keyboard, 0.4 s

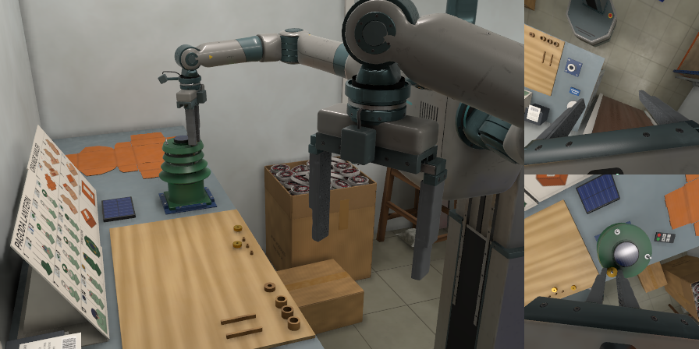R -226 540 1636, 0 100 0, 23 0 97, 23. L 121 331 577, 0 100 0, 75 0 -66, 128. Base. Camera 770, -1 38 93, 100 2 0

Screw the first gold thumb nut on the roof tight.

R> a3 s2 e43 x23
